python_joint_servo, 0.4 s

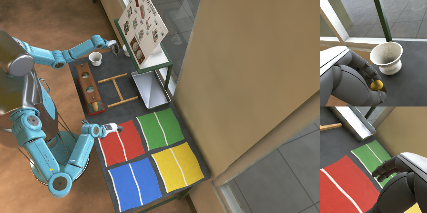R joints 46 78 -54 135 47 -63 52, 404 -287 173, 0 0 -100, 98 18 0, 87, tips 15 -4 124, 21 97 126, 4 97 125. L joints 38 13 -2 76 -4 -71 56, 639 349 96, 27 -21 -94, -64 -77 -1, 16, tips 15 -31 125, 21 -62 126, 4 -62 125. Torso joints 359. Base. Camera 312 -867 1500, 28 42 -86, 92 -39 10
right.servo_j([0.806, 1.362, -0.939, 2.361, 0.824, -1.094, 0.900])
right.gripper.move(0.087)
right.move_thumb(0.015, -0.004, 0.124)
right.move_index(0.021, 0.097, 0.126)
right.move_middle(0.004, 0.097, 0.125)
left.servo_j([0.668, 0.227, -0.036, 1.329, -0.076, -1.238, 0.971])
left.gripper.move(0.016)
left.move_thumb(0.015, -0.031, 0.125)
left.move_index(0.021, -0.062, 0.126)
left.move_middle(0.004, -0.062, 0.125)
torso.move(0.359)
base.move(0.000, 0.000, 0.000)

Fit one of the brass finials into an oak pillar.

right.move_index(0.021, 0.098, 0.126)
left.servo_j([0.589, 0.217, -0.050, 1.630, -0.024, -1.441, 0.904])
left.gripper.move(0.001)
left.move_thumb(0.017, -0.047, 0.120)
left.move_index(0.021, -0.050, 0.122)
left.move_middle(0.004, -0.057, 0.123)
